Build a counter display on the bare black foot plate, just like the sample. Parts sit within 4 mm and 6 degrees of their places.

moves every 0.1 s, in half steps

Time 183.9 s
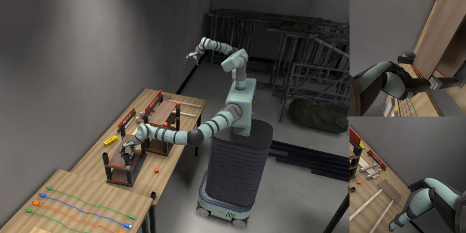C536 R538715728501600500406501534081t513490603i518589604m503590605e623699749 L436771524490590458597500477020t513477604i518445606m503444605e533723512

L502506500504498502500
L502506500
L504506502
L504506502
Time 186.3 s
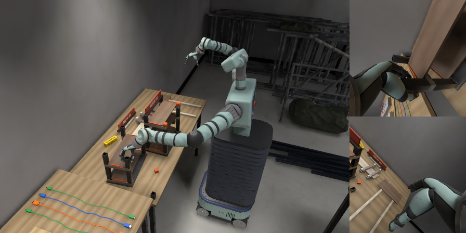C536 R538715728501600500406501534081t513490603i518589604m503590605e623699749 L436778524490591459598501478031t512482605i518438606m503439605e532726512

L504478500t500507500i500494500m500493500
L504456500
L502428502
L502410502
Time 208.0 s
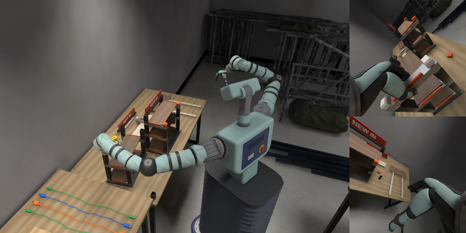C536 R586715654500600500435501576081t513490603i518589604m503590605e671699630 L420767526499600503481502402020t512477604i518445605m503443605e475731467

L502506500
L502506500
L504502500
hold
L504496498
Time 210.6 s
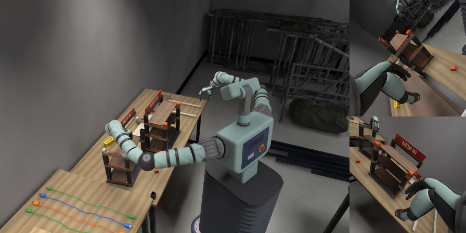C536 R560751653496597478402500521043t513512604i518567605m503568605e655725640 L435763548499600501460501408044t512489605i518432606m503433605e473732474

L608542479498526500500
R502498500 L590534475498520498500
L562522480500512498500
L531510489500506498500
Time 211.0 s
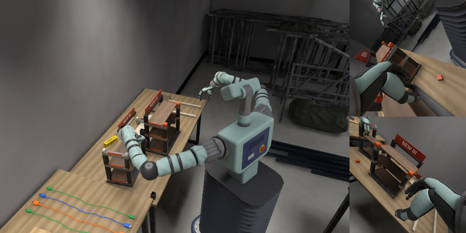C536 R561751653496597478402500521043t513512604i518567605m503568605e654725640 L455772544499600500446500416044t512489605i518432606m503433605e477734463

L512502495
hold
hold
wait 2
R504496498 L502496498
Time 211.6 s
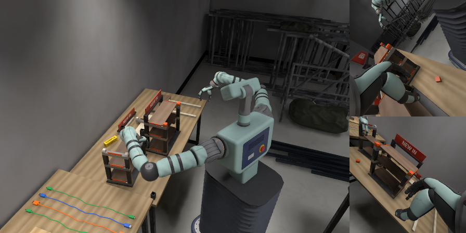C536 R561752653496597478402500521043t513512604i518567605m503568605e654725640 L457773544500600500444500417044t512489605i518432606m503433605e477734462

R504494498 L500496498
hold
hold
hold
B501499501
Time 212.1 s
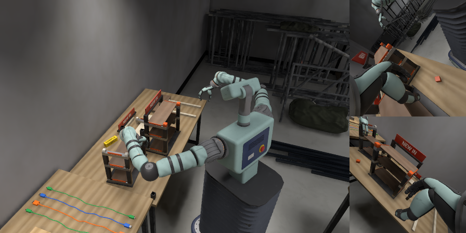C536 R561751653496597478402500521043t513512604i518567605m503568605e655724640 L457773543500600500444500417044t512489605i518432606m503433605e477734462

B504494507
B508487515
B513480523
L505496506 B519474530
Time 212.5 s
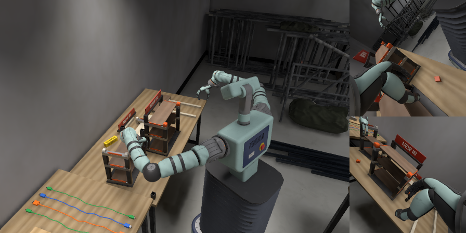C536 R556751656497598478401500517043t513512604i518567605m503568605e651725648 L457773542500600501448501415044t512489605i518432606m503433605e481734463

B524468537
B527463544
B531458550
B534454555
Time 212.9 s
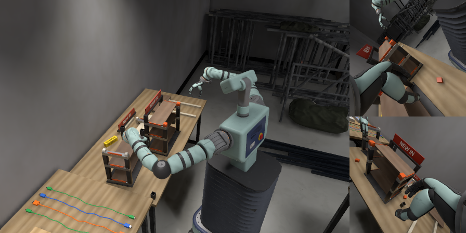C536 R542751669500597478400500504043t513512604i518567605m503568605e637725672 L459773543500600500460500409044t512489605i518432606m503433605e493734467

B537450559
B539447562
B541446564
B542445566
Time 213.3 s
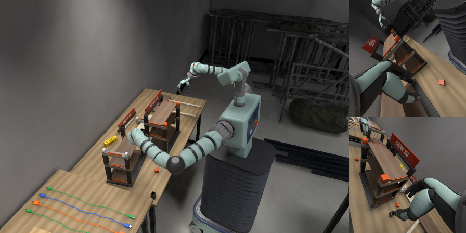C536 R523751681503597478401500487043t513512604i518567605m503568605e612725703 L461773543500600500475500403044t512489605i518432606m503433605e509734475

B542445566
B542445565
B540447563
B538449561
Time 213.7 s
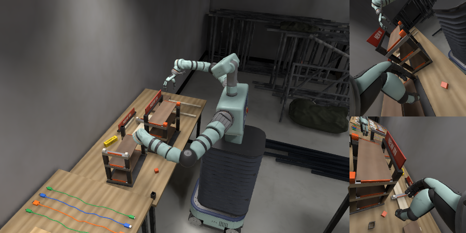C536 R493751693508597479406500465043t513512604i518567605m503568605e580725731 L464773545500600500497500400044t512489605i518432606m503433605e524734487

B536452557
B533456553
B529461547
B525465541
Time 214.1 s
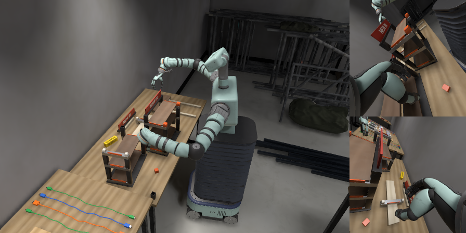C536 R470751697511597480413500451043t513512604i518567605m503568605e550724748 L465773546500600500514500401044t512489605i518432606m503433605e535734498

B521471534
B516477526
B511484518
B506491511
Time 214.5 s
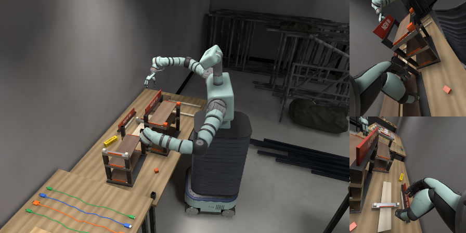C536 R458751698513597481418500443043t513512604i518567605m503568605e533724756 L466773547500600500522500402044t512489605i518432606m503433605e539734505

hold
hold
hold
hold
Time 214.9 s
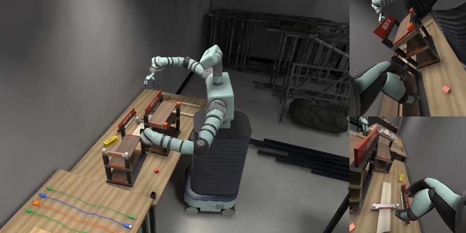C536 R458751696513597482418500443043t513512604i518567605m503568605e532724756 L467773546500600500523500403044t512489605i518432606m503433605e540734505

hold
hold
hold
hold
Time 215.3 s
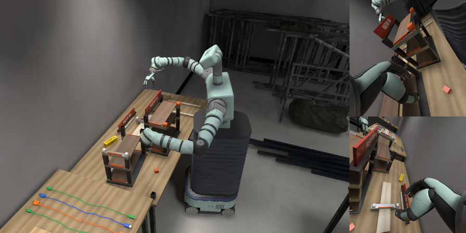C536 R458751697513597482418500443043t513512604i518567605m503568605e532724756 L466773546500600500523500403044t512489605i518432606m503433605e540734505

hold
R502506500e496510498 L502506500e494512503
R500524502e492526501 L500522502e492526501
R498542502500500498500e490544503 L500540502500500498500e492540499
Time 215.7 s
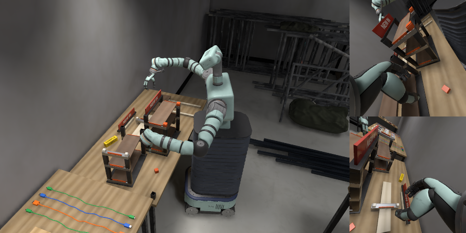C536 R458754697513597482418500443043t513512604i518567605m503568605e531727756 L467776546500600500523500403044t512489605i518432606m503433605e539736505

R498550500e490550505 L500550500e494548497
R500550500e493550507 L500550500e496548496
R504544500e493546507 L502544500e496544496
R506536501e493542507 L504534500e495538494
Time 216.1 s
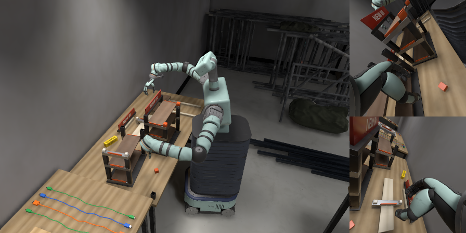C536 R457766697514597482418501443043t513512604i518567605m503568605e530738758 L466787546501600500523500403044t512489605i518432606m503433605e539746504

R504532502e491542507 L504532502e495538494
R504530500e491542507 L504530502e495536494
R504518500e491534507 L504520500e497528494
R504500500500500502500 L504502500500500502500
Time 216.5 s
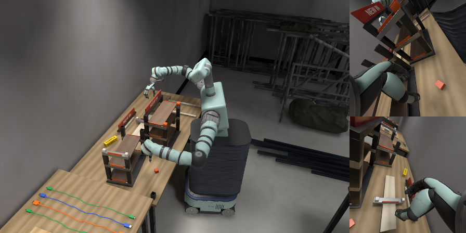C536 R457773697514597482418501443043t513512604i518567605m503568605e529746760 L466794546501600500523500403044t512489605i518432606m503433605e539753503

hold
R506492501
hold
hold
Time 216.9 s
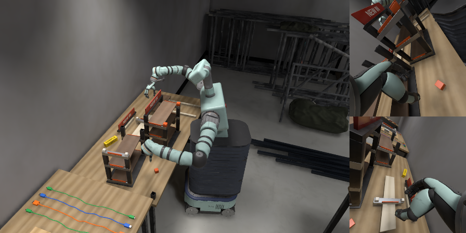C536 R458772697513598482418500443043t513512604i518567605m503568605e529745760 L467793546500600500523500403044t512489605i518432606m503433605e539753502

R491522491496490496500
R484546479493478495500
R475572468491466493500
R468592459489456489500
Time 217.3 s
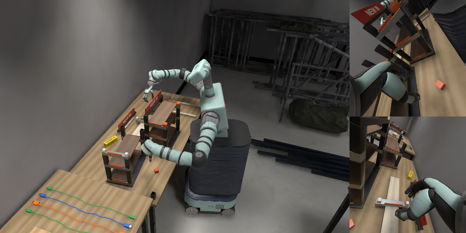C536 R454781693520596480428501431043t513512604i518567605m503568605e523754756 L467794546500600500523500403044t512489605i518432606m503433605e539753502

R463604453489450487500
R463602451489452487500
R470588457491458487500
R479568466495466490500
